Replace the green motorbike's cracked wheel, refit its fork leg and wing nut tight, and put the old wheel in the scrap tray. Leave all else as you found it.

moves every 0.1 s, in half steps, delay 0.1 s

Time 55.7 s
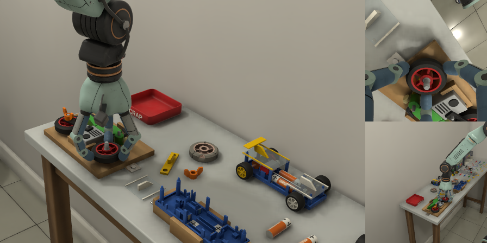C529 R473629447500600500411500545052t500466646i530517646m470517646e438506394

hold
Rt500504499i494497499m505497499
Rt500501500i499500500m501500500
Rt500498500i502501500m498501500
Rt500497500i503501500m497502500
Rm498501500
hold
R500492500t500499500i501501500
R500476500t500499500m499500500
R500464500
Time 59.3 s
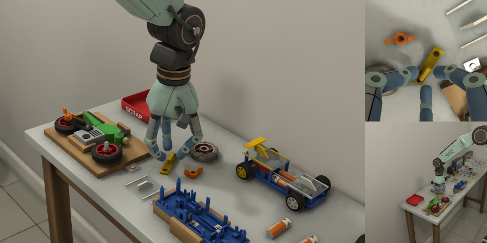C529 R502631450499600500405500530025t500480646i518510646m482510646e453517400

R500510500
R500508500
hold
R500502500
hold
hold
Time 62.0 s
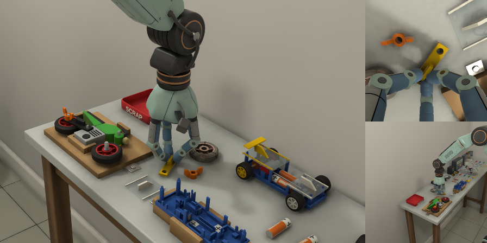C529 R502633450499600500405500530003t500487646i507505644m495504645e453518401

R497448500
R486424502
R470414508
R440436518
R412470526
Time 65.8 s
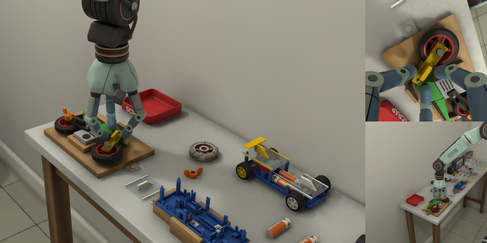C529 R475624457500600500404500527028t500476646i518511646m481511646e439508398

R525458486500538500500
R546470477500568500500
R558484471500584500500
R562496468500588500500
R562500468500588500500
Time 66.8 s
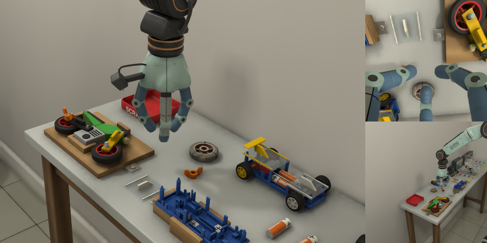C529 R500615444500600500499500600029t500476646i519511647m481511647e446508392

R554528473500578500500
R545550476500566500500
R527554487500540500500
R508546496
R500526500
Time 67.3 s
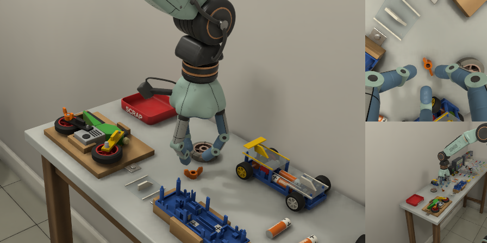C529 R513624438499600500560500580029t500476646i519511647m481511647e455515394

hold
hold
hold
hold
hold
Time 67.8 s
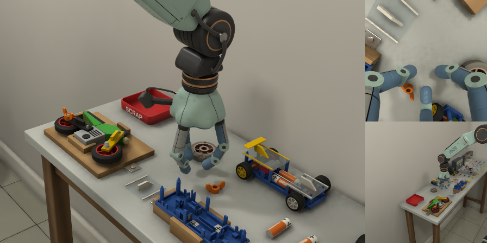C529 R513628438500600500560500580029t500476646i519511647m481511647e456516394

hold
R513500489500504500500
R525500476500508500500
R527500473500508500500
R524500478498506499500
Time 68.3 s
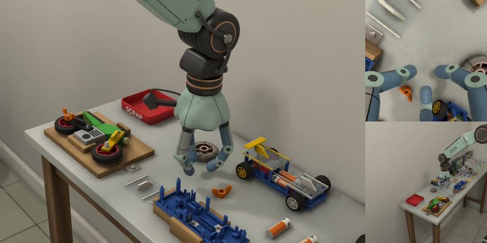C529 R516628435500600500563500578029t500476646i519511647m481511647e457516394

R514500488498504499500
hold
R500500500
hold
R502500497
R515500483500498500500
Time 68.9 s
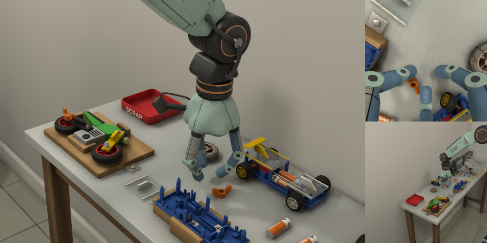C529 R519628432500600500565500576029t500476646i519511647m481511647e458517393

R527502470
R530502465500496500500
R528502468
R516500482
hold
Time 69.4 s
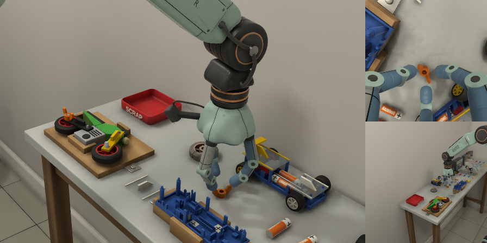C529 R525628425500600500563500577029t500476646i519511647m481511647e461518390

hold
hold
R500504500
R502508501
R500510503
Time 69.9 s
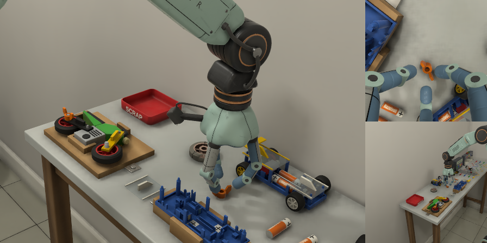C529 R526628425500600500563500577029t500476646i519511647m481511647e461518390

R499510502
R498512499
R500512500
R500512500
R500510500
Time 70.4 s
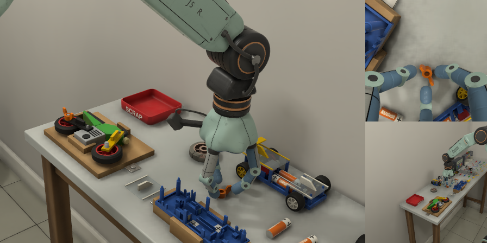C529 R525631425500600500563500577029t500476646i519511647m481511647e462520391

R500510500
R500512500
R500510500
hold
R500500500
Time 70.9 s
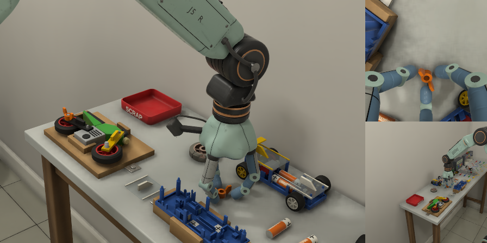C529 R526634425500600500563500577029t500476646i519511646m481511646e463521391

Ri501500500
hold
Ri501501500
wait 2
Rt500504500i496498500m504498500
hold
Rt500504500i496497500m504498500
Rt500504500i496497500m504497500
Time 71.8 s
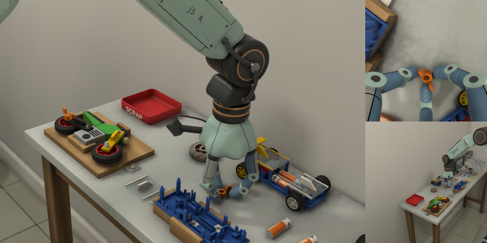C529 R526634425500600500563500577023t500480646i517510646m483510647e463521391

R498500499t500504500i496498500m504497500
Rt500504500i496498500m504497500
Rt500504501i496498500m505498500
Rt500504501i500500499m503499500
Rt500505500m500500499
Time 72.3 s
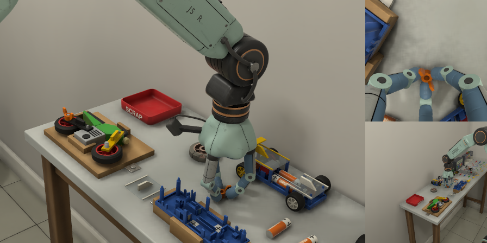C529 R525634425500600500563500577014t500485647i514508647m488506647e463521391

Rt500503498i496498498m504498498
Rt500505497i491494496m508496496
Rt500506496i488492495m511494495
Rt500507497i490493495
Rm509496496
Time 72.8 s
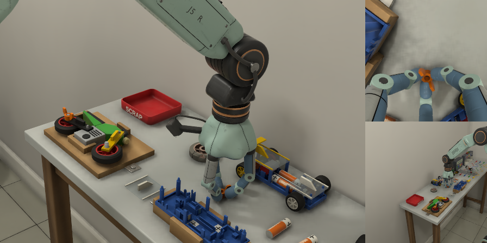C529 R525634425500600500563500577011t500486647i513508647m490505646e463521391

hold
hold
R500476500
R499446502500496500500
R486424505500482500500
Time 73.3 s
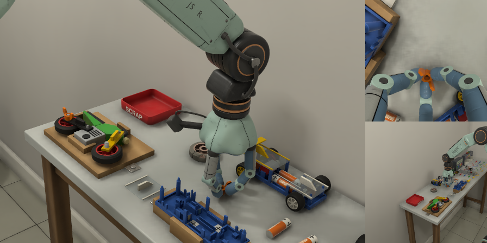C529 R525630425500600500563500578011t500487647i513508647m490506647e462520391

R472418512500462500500
R453440520500436500500
R436472528499414502500
R428492532499406502500
R428498532500404500500
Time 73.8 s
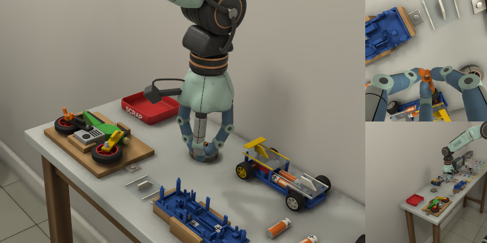C529 R514615430500600500513500599011t500487647i513508647m490506647e452510388

R427500533500402500500
R426500531499404502500
R426500531499402502500
R428500532500402500500
R428500532500404500500
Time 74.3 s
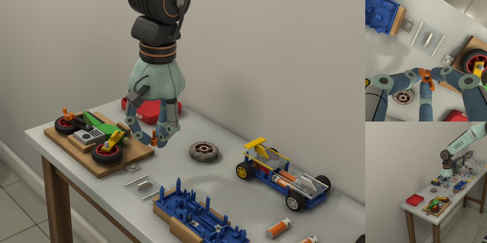C529 R493615438500600500429500571011t500487647i513508647m490506647e442505388

R428500532500404500500
R429502530500406500500
R433504528500410500500
R450516521499436502500
R472530512499464502500
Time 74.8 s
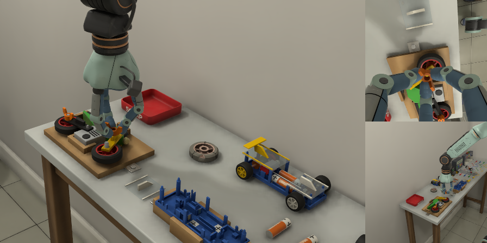C529 R474616446501600500400501492011t500487647i513508647m490506647e435502388

R489524505502484501500
R499508502502496501500
hold
hold
hold
R500502500
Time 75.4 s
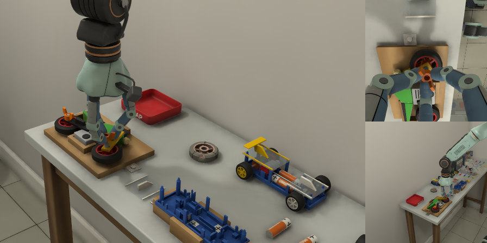C529 R472620447500600500402500481011t500487647i513508647m490506647e435503391

R503506500
R503510500
R500510500
R499508502
R500508500
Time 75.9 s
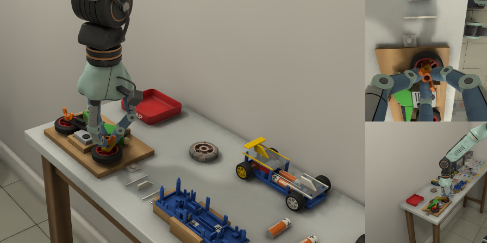C529 R473622447500600500402500481011t500487647i513508647m490506647e436503391

R500506500
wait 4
Rm509497496
hold
hold
Rt500504498i495496498m505498498
R501500498t500501500i499499500m501500500
Rt500498500i501501500m499501500
Rt500496500i503502500m497502500
Rt500495499i504502499m496502499
R500500500t500496500
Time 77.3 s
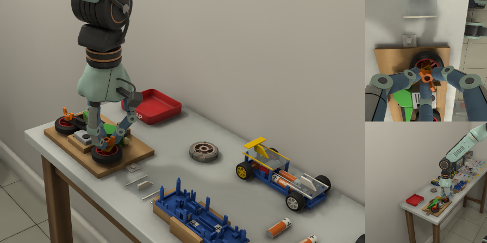C529 R473623447500600500402500481015t500485647i515509647m488507647e436504392

Ri501500500
Rm498502500
R500496500i499499500
R500490497m499501500
R498488499500504500500
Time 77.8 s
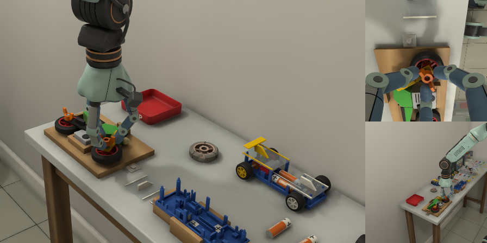C529 R473622447500600500402500481022t500481647i517510647m484509646e436503392

R493490507500514500500
R492494514500528500500
R497498510500546500500
R504500505502566501500
R506500502502588501500
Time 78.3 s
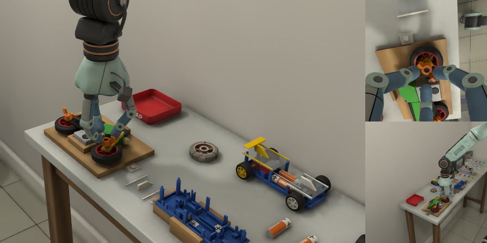C529 R471620448500600500400500502022t500481647i517510647m483510646e435503391

R507500500500602500500
R508502499500608500500
R510502497500610500500
R508500496502608501500
R506500495502608501500
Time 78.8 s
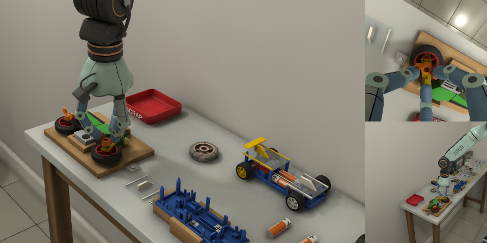C529 R473620448500600500442500582022t500481647i517510647m483510646e436503392

R505500494499610502500
R505500494499610502500i499500500
R503500492500606500500
R501500491500608500500
R499500492502610501500
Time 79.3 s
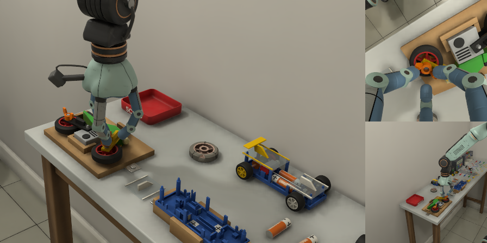C529 R475620447500600500540500592023t500481647i517510647m483510646e436503391

R499502492502610501500i498500499
R496500492500610500500
R495500494500608500500t500500499
R492500494500608500500
R492500497500610500500
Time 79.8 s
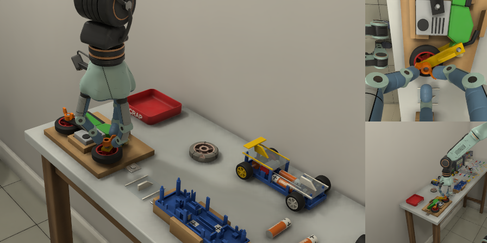C529 R474620445500600500599500514022t500481647i517509646m483510646e436502390

R491500499500610500500
R493500500502610501500t500499501
R492500501502610501500t500502499i496498498m504497498
R492500504500610500500t500506498i492495496m509495496
R492500504499608502500m508496497
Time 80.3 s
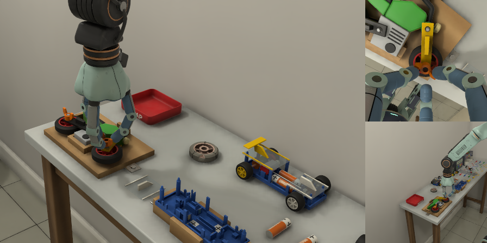C529 R472621444500600500563500422021t500480646i516509646m484509646e435502389

R494500505500604500500i495497498m504498498
R495500506500586500500t500501500i498499500m500499500
R496500505500550500500t500499501i500500501m498501501
R500498500500492500500t500498501i501501501m497501502
R504494495500444500500i501501501m498502502
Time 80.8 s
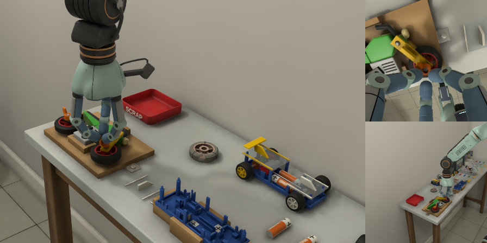C529 R470620445500600500488500401009t500486645i511506644m491505643e434502390

R505490494500410500500t500496501i505503502m494504502
R506490495500394500500m495503502
R508490496500388500500
R508492496500386500500
R507494497500388500500
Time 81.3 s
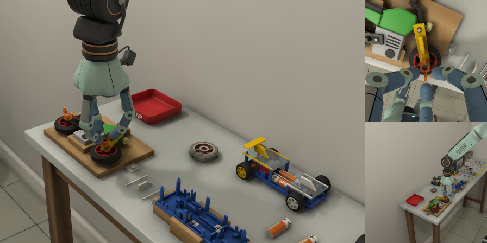C529 R472618444500600500563500423020t500481646i515509646m485509646e434501388

R506498499500388500500
R504500501500388500500
R504500501501388498500
R504500501501386498500
R503500502498386499500
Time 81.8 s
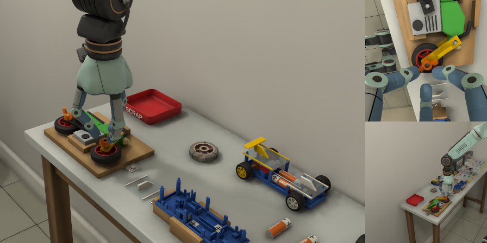C529 R473618444500600500599500516021t500481646i516509646m484509647e434501388

R503500502498388499500
R503500502500388500500
R503500502500390500500
R503500502498388499500
R503502502498388499500
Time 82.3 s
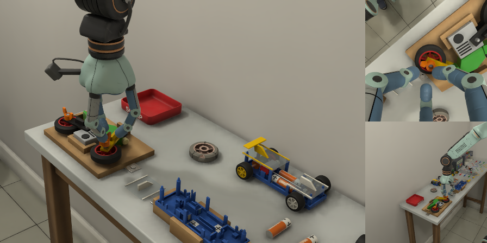C529 R474617445500600500534500594021t500481646i516509646m484509647e435502388

R502500504500386500500
R502500504500386500500
R502500504500386500500
R502500504500388500500
R502500504501386498500
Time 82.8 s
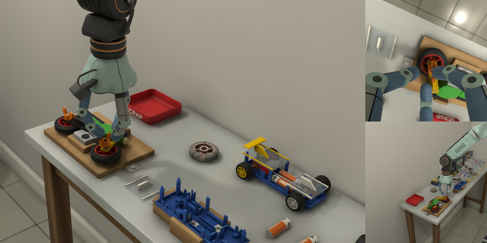C529 R475618446500600500434500576021t500481646i516509646m484509647e435502389

R500500503501388498500
R499500504498390499500
R500500507498388499500
R497504508500398500500
R496512505500420500500
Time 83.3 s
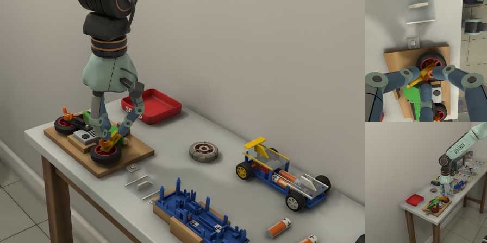C529 R475618447500600500402500480021t500481646i516509646m484509647e436503390

R498514503500448500500
R500508503500476500500
hold
R500500500
hold
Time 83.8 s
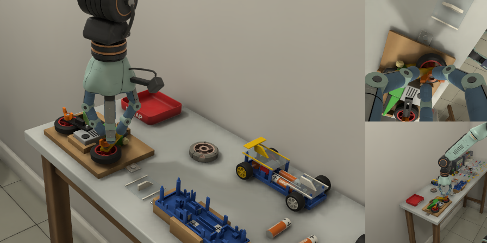C529 R475620448500600500419500441021t500481646i516509646m484509647e436503391

R500502500500510500500
R500504497500536500500
R499506494500564500500
R500504493503590500500
R501500491500604500500
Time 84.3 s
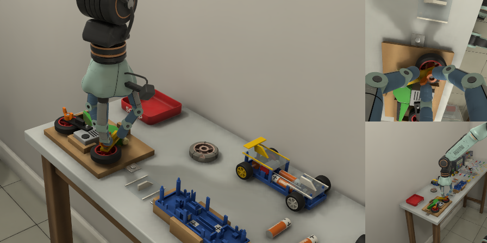C529 R474621447500600500404500473021t500481646i516509646m484509647e436503391

R500500490500610500500
R499500492500612500500
R496500492502612501500
R493500493502612501500i500501500
R492500494499612502500m500499499
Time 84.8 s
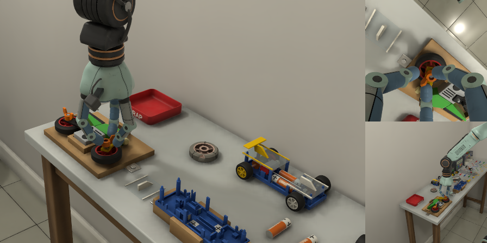C529 R474621445500600501428500569022t500481646i516509646m484510647e436503390

R492500497499610502500
R493500500500610500500i500502500
R492500501500612500500
R492500501502610501500
R490500503502612501500
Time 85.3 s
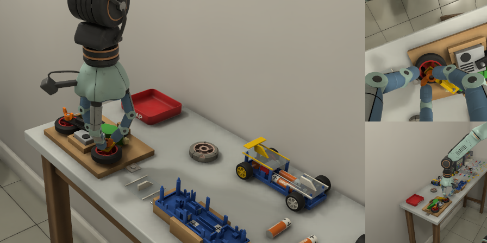C529 R472621444500600500524500597022t500481646i516509646m483510646e435502389

R492500504500612500500
R494500505499610502500
R497500508502612501500
R499500509502612501500
R499500509500612500500
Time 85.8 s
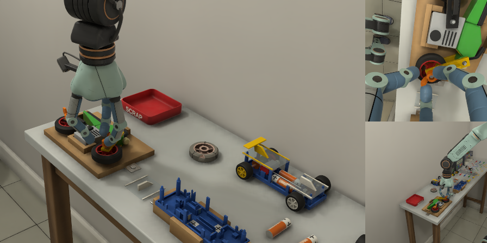C529 R470621446500600500596500528022t500481646i517510646m483510646e434502390

R500502510500614500500
R501500508502614501500m500499500
R504500508502612501500
R505500506500612500500
R506500505500612500500
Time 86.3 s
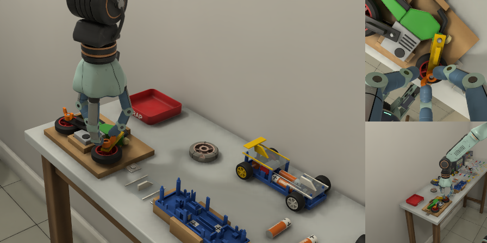C529 R470621448500600500572500431022t500481646i517510646m483509646e435503391

R508500503500612500500
R509500501500606500500
R507500500500588500500i500500501
R504500501500552500500m501500501
R500498500500494500500
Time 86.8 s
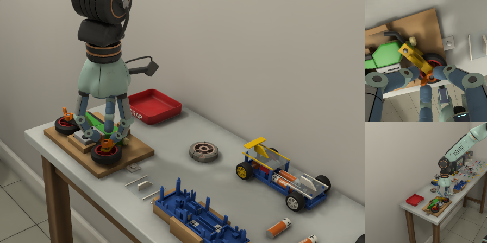C529 R472621449500600500489500401022t500481646i517510647m483509647e436503392

R496494499500444500500
R493490500500412500500i500500499m501500499
R491488499500394500500
R491490496500388500500
R494492495500388500500m499500500
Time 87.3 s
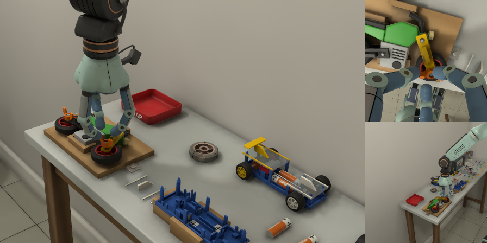C529 R471619448500600500553500415022t500481646i517510646m484509646e435503391

R496496495500388500500
R498498496500388500500
R498500496500388500500
R498500496500386500500
R498500496500386500500
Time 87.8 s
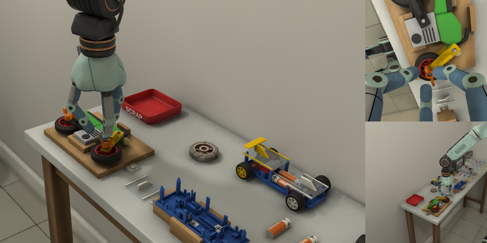C529 R470618447500600500600500505022t500481646i517510646m483509647e434502389

R500500497500388500500
R501500496501388498500
R501500496501386498500
R501500496498386499500
R501500496498390499500
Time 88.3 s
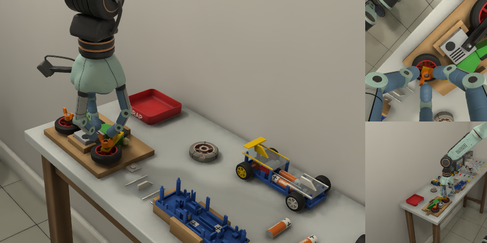C529 R470618446500600500545500589022t500481646i517510646m483509647e433501388

R501500496500386500500
R502500497500386500500
R502500497498390499500
R502500497498390499500
R502500497500386500500
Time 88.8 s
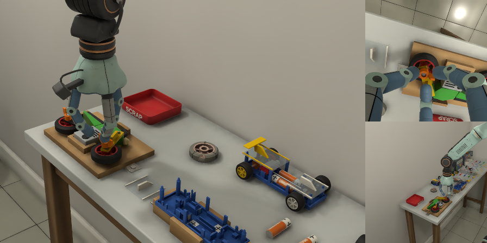C529 R470618445500600500444500583022t500481646i517510646m483509647e434501388

R502500497500388500500
R502500497501390498500
R504500498501386498500
R507500497500388500500
R507504497498396499500
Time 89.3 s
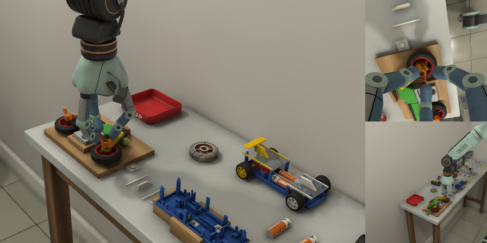C529 R471618444500600500400500491022t500481646i517510646m483509647e434501388

R506512499498420499500
R503514500500450500500
R503510500500476500500
hold
R500500500
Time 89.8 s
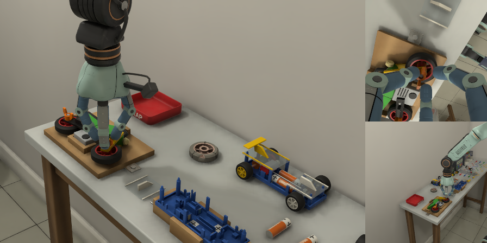C529 R472620444500600500419500442022t500481646i517510646m483509647e435502389

hold
R500500500500512500500
R497504500500538500500
R494506501502564501500
R493504503502590501500
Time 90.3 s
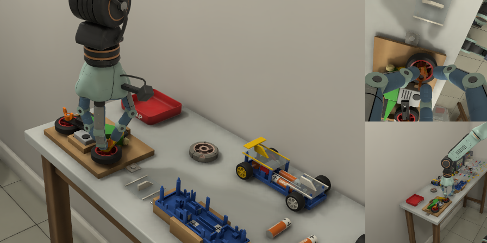C529 R472621444500600500409500459022t500481646i517510646m484509646e435502389

R492500504500604500500
R491500506500608500500
R493500507500612500500
R497500508500612500500
R499500509499612502500
